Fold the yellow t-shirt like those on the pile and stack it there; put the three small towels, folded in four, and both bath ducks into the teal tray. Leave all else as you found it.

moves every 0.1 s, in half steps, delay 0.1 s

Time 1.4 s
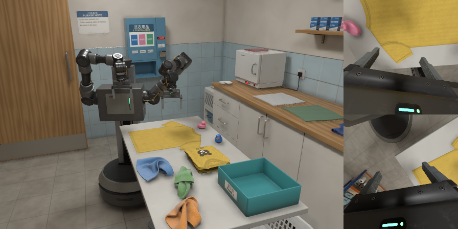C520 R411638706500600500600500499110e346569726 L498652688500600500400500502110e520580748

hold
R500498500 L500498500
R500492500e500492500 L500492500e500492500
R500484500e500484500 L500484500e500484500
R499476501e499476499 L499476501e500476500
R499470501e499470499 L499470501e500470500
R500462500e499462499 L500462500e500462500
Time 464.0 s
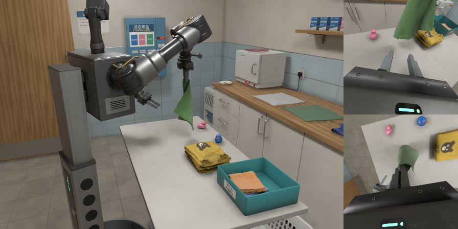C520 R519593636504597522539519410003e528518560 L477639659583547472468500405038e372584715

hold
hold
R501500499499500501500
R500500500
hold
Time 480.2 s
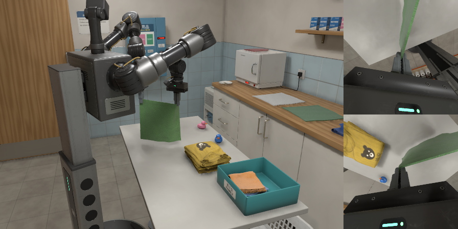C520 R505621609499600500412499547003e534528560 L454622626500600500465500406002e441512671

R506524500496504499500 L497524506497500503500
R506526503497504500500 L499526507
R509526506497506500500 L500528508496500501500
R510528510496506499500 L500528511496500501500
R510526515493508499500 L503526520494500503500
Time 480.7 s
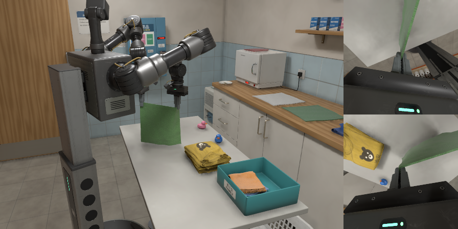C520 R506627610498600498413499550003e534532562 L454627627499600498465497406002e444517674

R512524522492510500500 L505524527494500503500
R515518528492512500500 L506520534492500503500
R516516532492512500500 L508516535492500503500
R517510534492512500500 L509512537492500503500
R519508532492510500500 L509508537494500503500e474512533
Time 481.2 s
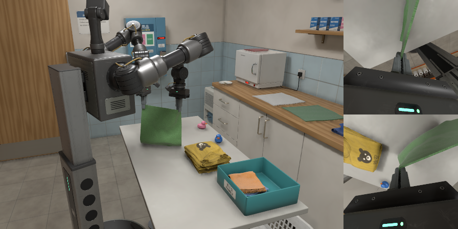C520 R508632615496600492418501557003e532537569 L456632632497600492465491407002e440525683

R519506532493508499500 L510506535494500503500e474510530
R517504534494508500500 L510504535494500503500e474508527
R516504532494508500500 L509506537494500503500e472512529
R517504534493508499500 L510506538494500503500e475510526
R517508534494506497500 L509510537494500503500
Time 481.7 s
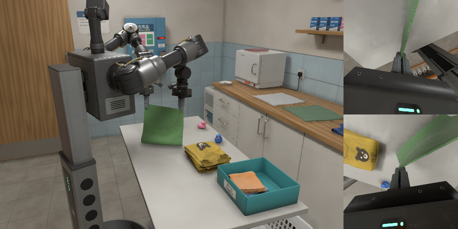C520 R511634624494599487423503564003e527540577 L459634641495599487466486407002e434527691

R517508534494506497500 L509510537494500503500
R516512532494508497500 L509512537496500501500
R517512531493508499500 L509512537496500501500e481526526
R516512529496508499500 L509514534496500501500e481536529
R516514529496508499500 L509516534496500501500
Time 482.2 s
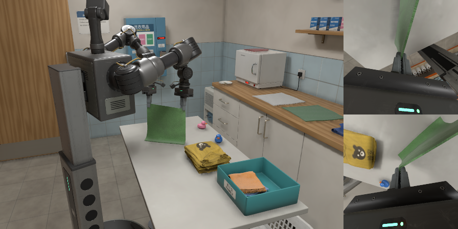C520 R514636631493598483427507568003e519544586 L462636648494598483466482408002e430531696

R515520528497508497500 L506520531
R515522525499506496500 L506524528
R513524521501506496500 L506528525501500501500
R513526521501506496500 L506530525
R513530521500506497500 L505532524503500500500e500536511
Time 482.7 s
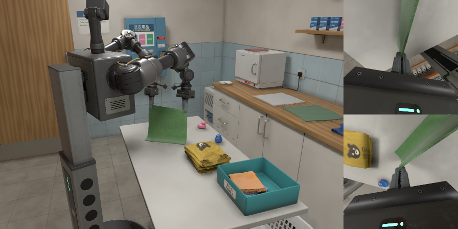C520 R517641638492598481432509573003e512550593 L465641656493598480466479408002e428537700

R513532521500506497500 L505532524e496544516
R510532521501506496500 L505534524
R512532520503506497500 L505532524503500500500
R512530520504504496500 L503532523504500499500
R513528518504504496500 L505532521506500500500
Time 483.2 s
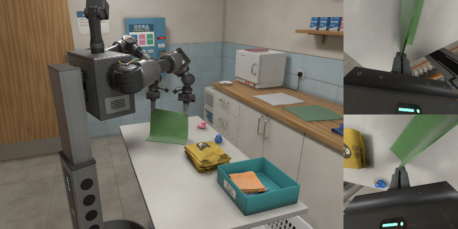C520 R519648643493598482436509576003e507558599 L466648660493598481466480408002e428545702

R512530520506504494500 L506532523506500500500
R512530520504506496500 L503532523504500499500
R513530521504504496500 L503532523506500497500
R512528522504504496500 L505532524506500497500
R512528522507504496500 L505530524507500498500e496536507
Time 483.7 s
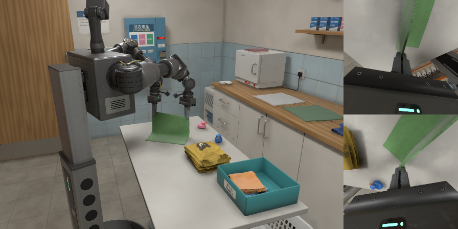C520 R521655647494599485439508579003e502566602 L468655665494599485465484408002e429550702

R513526521507506496500e492522503 L506528525507500498500
R514526522508506494500e499514499 L505528527508500497500
R513522524508506494500e497510500 L506524528511500497500
R512522522510506496500e501512496 L503524525511500497500
R512518520510506496500e504510496 L505520524510500498500
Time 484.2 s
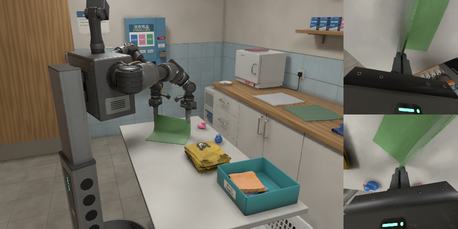C520 R523662653496600491444505583003e499572603 L470662671497600491465490407002e430556702

R513514518508506494500e503506497 L505518521508498497500
R512512517507504496500e503504497 L503514520507498498500
R509508514506502497500e501502499 L502510516507500498500
R506504508506502497500e503506497 L500508511e494514503
Re503502500 L499504507
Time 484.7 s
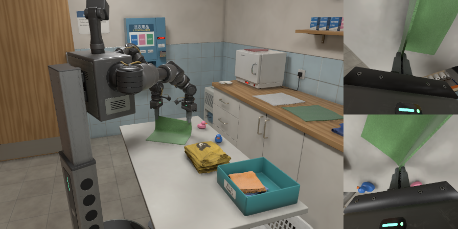C520 R525666657498600497447501585003e499574602 L472666675499600497465496406002e431558702

R504500501
hold
hold
R504498499
hold
L497500500503500500500
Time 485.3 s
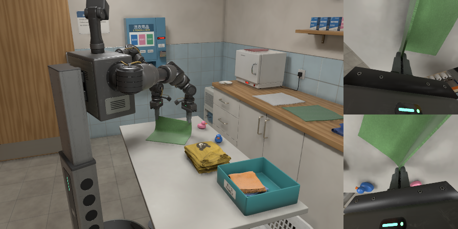C520 R525666658499600499448500585003e499575602 L472666676499600498465497407002e431560702

R503498497501500499500 L494500497504498499500
R503498491503500500500 L493500493504498499500
R501498487506500500500e539484480 L491498489507498498500
R501498484508502500500e553484471 L491498486507498498500
R500496483510502501500e562486462 L490498482510498498500
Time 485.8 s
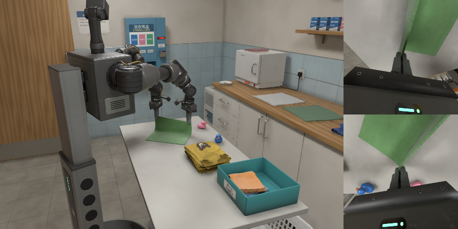C520 R524667657498600501448498586003e503573600 L471666674500600500466501406002e431560702

R500496480510502501500e564486457 L488500480510498498500
R498496479513502501500e571492449 L487500476511498497500
R498496476513502501500e568496444 L486500478513496496500
R498496476513502501500e563502444 L485500475513496496500
R497498475513504501500 L485502475511498497500
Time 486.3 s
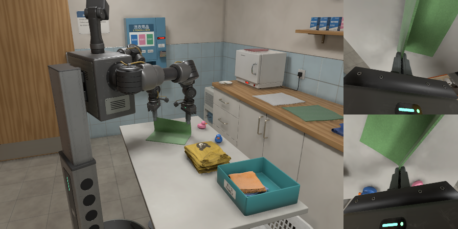C520 R523666652497599511450489586003e518570590 L469666669503600509468509406002e435560699

R497500475511504500500 L487504476510500498500
R498504473510504501500e543514450 L487506476510500498500
R497506472510502501500e540522450 L487508476510500498500
R498508470510504501500e537528453 L488510475510500498500
R495510470508504500500e533534446 L487512473510500498500
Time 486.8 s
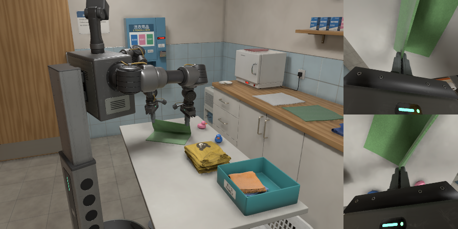C520 R521667646496598520453481586003e530573578 L467667662506599516469517407002e441561694

R497512472508504500500e528542452 L487514473510500498500
R497514472508502500500e526544447 L487516476508500497500
R497514472508502500500e523544447 L488516478508500497500
R497516472510504501500 L488516478508500497500
R497514475510504501500 L490516476510500498500
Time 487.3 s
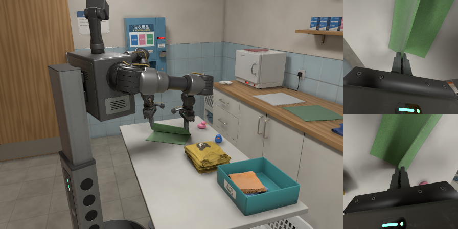C520 R519670640495596527456474586003e536583566 L465670656508597523469524408002e448565687

R497516475510504501500 L488516478510500498500
R495516476508504500500 L490516479510500498500
R497516477508504500500 L488518480510500498500
R497518477508504500500 L490522479510500498500
R497520477510502498500 L491522480508500497500
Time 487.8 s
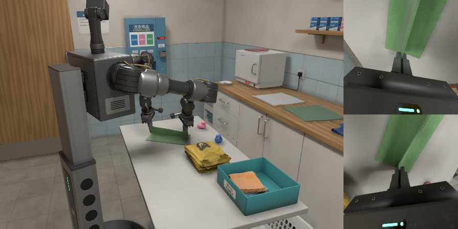C520 R517674634495594534460467585003e540589556 L463674651510595530469531410002e456570678

R498522479510502498500 L491522480508500497500
R498522479510504501500 L490522482508500497500
R498522482510504501500 L491522483508500497500
R498522482508504500500 L491524486510498498500
R498522484508502497500 L494522489508498497500
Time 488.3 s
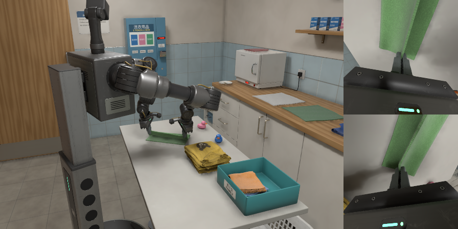C520 R516679629495591541463460584003e541595547 L461679646512593535470537412002e461577668

R501520487506502497500 L494520489508500497500
R501518490506502497500 L496518493
R500516494504502499500 L494516494506500500500
R501512496504502499500 L496514499504500499500
R503508497 L497510497
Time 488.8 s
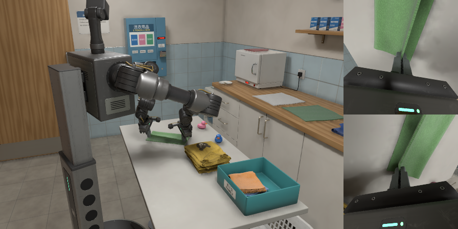C520 R515684627497589546464456582003e541600541 L461684644513591540471542414002e464583661

L497506500
R504502499501500499500
hold
hold
hold
R504498499499500499511 L497500500500500500511
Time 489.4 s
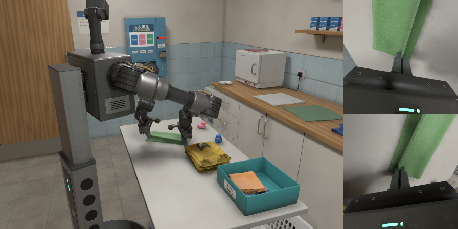C520 R515685627497588547464455582003e541601540 L461685643514590541471543415002e464584659

R503496497496500499519 L497498500499500501519
R503494497494498500500 L497496497494498503500
R497494494492498503505 L497494494492500503512
R496494490487498504500e502478524 L496494490486500503500
R494492486482498505500 L494494486482500505500
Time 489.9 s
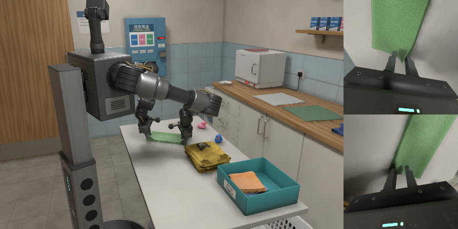C520 R515684625496590543464459584024e541600541 L460684643512592537471539413023e463583662

R494488483477498506500 L494490483479498507500e480478550
R494484483476498507500 L494484483476500507500e475474548
R496474487476498507500 L496472485476500507500
R496470490480498506500e493488530 L497468489479500507500
R497476494487498504500e495500514 L500476494487500504500
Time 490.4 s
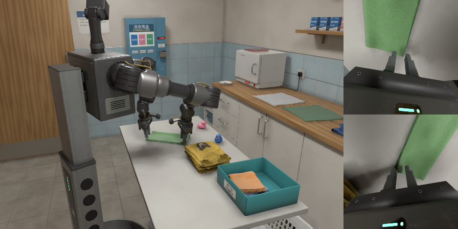C520 R514680622490596526465472589024e541593549 L459680639507598520469521407023e458578673

Re496508504 L500490497
hold
hold
hold
R499494501499498499500 L499496501499500499500
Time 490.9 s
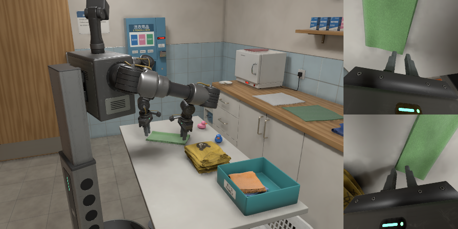C520 R514678621489597522465475590024e540593551 L459678638505598517469517407023e456575677

R497490500497496497500 L497490503496502499500
R496482501497494497500 L496482504494502497500
R493480502497490494503 L493478507491502497500
R493474504496488493500 L493472510490502496500
R490472504494484492500 L492468514489504495503
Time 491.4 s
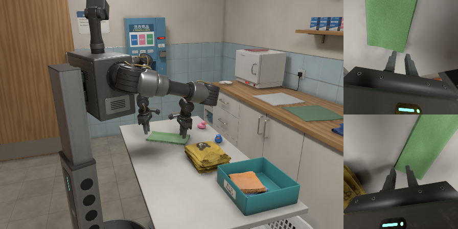C520 R513674621490598520459478589027e540591553 L458674639507599512468514406023e454572680

R487472507493484493500 L492464517487504493500
R486476509493482493503 L490464519484504493500
R485480510494480494500 L490464521486504492500
R483484512496480496500 L490466524489506492500
R480484514496478496500 L493468527491506492500
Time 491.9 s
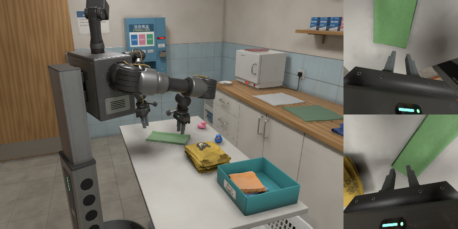C520 R510668623493599514445485582030e539585560 L456666644513599501465505406026e441566694

R479486519496478496504 L495468531493506490500
R478486520496478496500 L492470534493506490500
R476490522496480496500 L491472538493506490500
R476492522496480496500e479476538 L489472540493506490500
R476494522496480496504e478466540 L491474541494506489500
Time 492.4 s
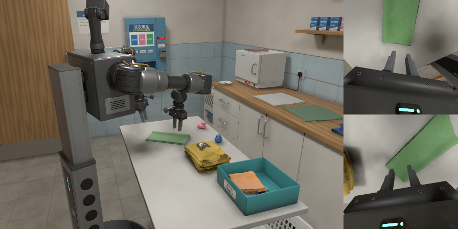C520 R505666628495599509431490572034e535582569 L454658652521598494461502408026e424562706

R478494520497478497500e477470541 L491474541496506490500
R478496520497478497500 L492476540493508490500
R478498520497478497500 L492478540493508490500e408490525
R478500520497480497500 L494480541494506489503
R479502522496480496500 L494480541496506487500
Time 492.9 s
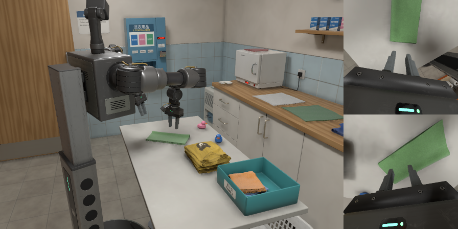C520 R500665633496600506420493560038e529576578 L452653661528595488456501410026e401560715

R479506522496480496504 L495482543496508487500
R478506520497478497500 L496482544496508487500
R478508520497478497505 L496484544496508490500
R479508519497480497500 L498486542496508490500
R480508517497482497500 L501486540497508489500
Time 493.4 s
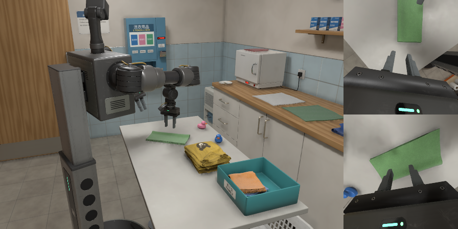C520 R494666638498600502410497543043e522576586 L451648672536591481450502414029e381560718

R485508516499484499500 L499490535497506489500
R487508513499486499500 L500492528497506492500
R490508510499490499500 L500494523497504494500
R492506506500492497500 L502496516
L500498508
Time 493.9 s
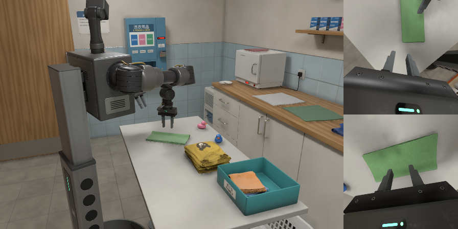C520 R491668642499600500406499533043e516576591 L451646679541588477446504416029e370561717

R499500501
hold
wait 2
R500504500
R501508501
R501516501
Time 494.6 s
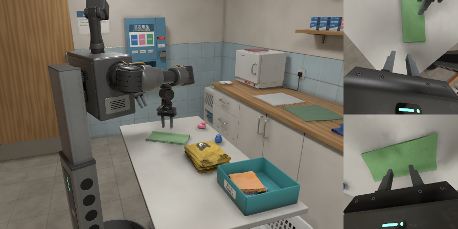C520 R490669642500600500405500532043e515576592 L451646680542588477446504416029e369561717

R501520504
R501526504
R501530504
R501532501
R501534501500498500500
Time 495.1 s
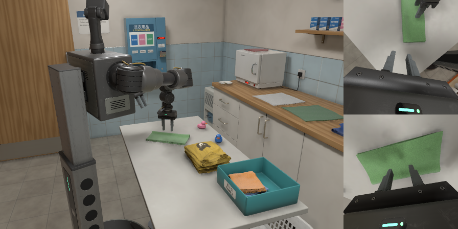C520 R491675643500600500405500531043e513580593 L451646680542588477446504416029e369561717

R501532501
R501532501
R500532500
R500532500
R499530499
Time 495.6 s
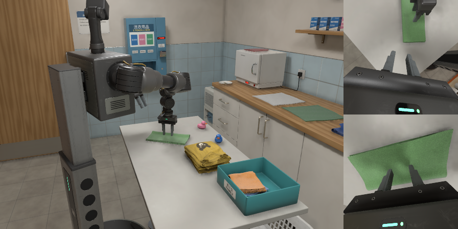C520 R491683644500600500405500531043e510585593 L451646680542588477446504416029e369561717

R499526499
R500518500
R500512500
R500508500
hold
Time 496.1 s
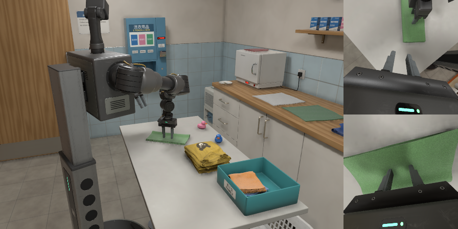C520 R491687643500600500405500531043e509589593 L451646680542588477446504416029e369561717

R500508500500500500494
Re499498501
hold
hold
R500506500499500501493
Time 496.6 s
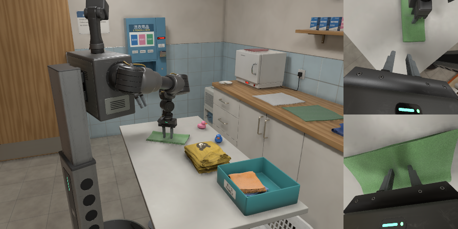C520 R491687644500600500405500531037e509588594 L451646680542588477446504416029e369562717

hold
R501506499500500500494
hold
R501508499500500500493
hold
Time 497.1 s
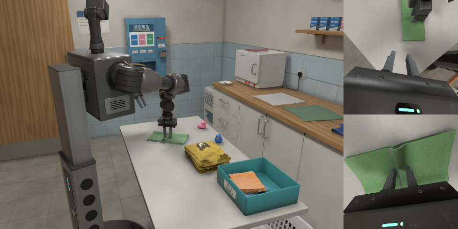C520 R491687644500600500405500531020e509588594 L451646680542588477446504416029e369562717

R501508499500500500494
hold
R501508499500500500493
hold
R501508499499500501494
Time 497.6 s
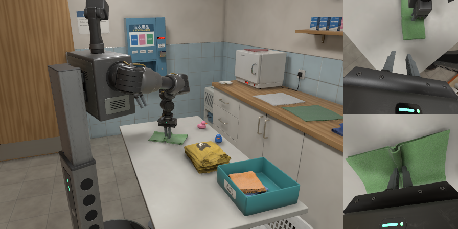C520 R491687644500600500405500531011e509588594 L451646680542588477446504416029e369562717

R501508499499500501494
R500508497
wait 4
R500504497
R500498497
R501490499
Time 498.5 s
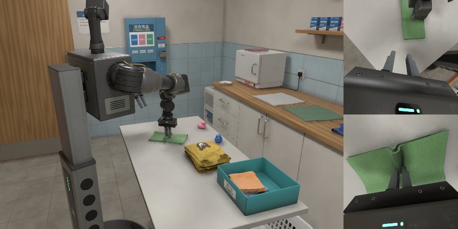C520 R491687644500600500405500531008e509588594 L451646680542588477446504416029e369562717

R501484499
R501476499
R499470499
R500462500
R500460500
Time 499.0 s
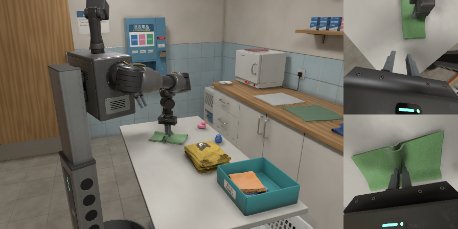C520 R491682644500600500405500531008e510585593 L451646680542588477446504416029e369562717

R500456500
R499454499
R501452499
R501452499e511464497
R501454499500502500500e510460498
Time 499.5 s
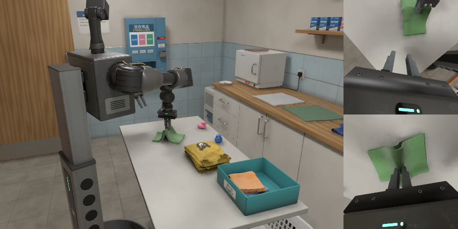C520 R491672644500600500405500531008e513579593 L451646680542588477446504416029e369562717

R501452499e508454500
R501452499e506452503
R503452497e507452496
R503454494e508458497
R503454494e507456496
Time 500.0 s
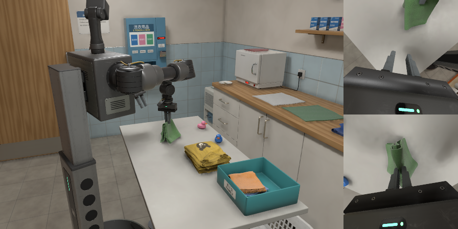C520 R491660643500600500405500531008e515568593 L451646680542588477446504416029e369562717

R506454494e504448496
R506454494
R507454493
R507452493500502500500
R510454490501502499500e505452489
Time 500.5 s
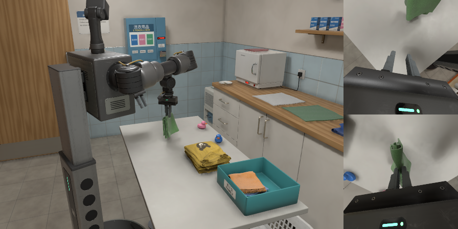C520 R492649642500600500405500531008e517557591 L451646680542588477446504416029e369562717

R513454487501502499500e504444487
R514454483501502499500e510448481
R514456483501504499500
R517460480
R521460478501502499500
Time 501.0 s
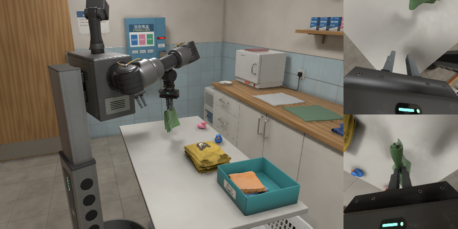C520 R495638639501600501406501533008e519546587 L451646680542588477446504416029e368562717

R522466477501502499500
R522468477501504499500
R522474474500504497500
R525476474501504496500
R526480473503504497500
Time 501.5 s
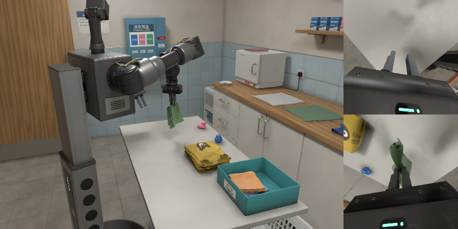C520 R500630633503600503407502536008e524540580 L451646680542588477446504416029e368562717

R528482474503504497500e517470469
R526486473503504497500e509462470
R524486476e508468474
R521490478501504499500e512484476
R520492483 L500498500
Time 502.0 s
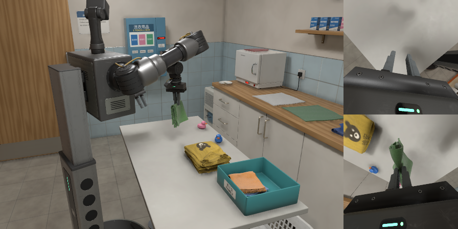C520 R506626628506600505408503538008e528534573 L451646680542588477446504416029e369562717

R515498484
R511498489501502499500
R506498494
hold
hold
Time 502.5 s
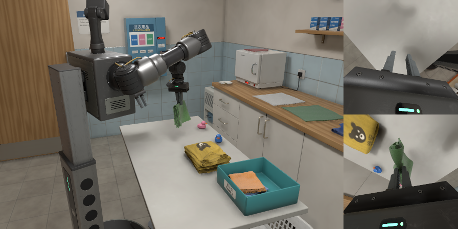C520 R510625624507600505408504540008e530533569 L451646680542588477446504416029e369561717

hold
hold
hold
hold
hold
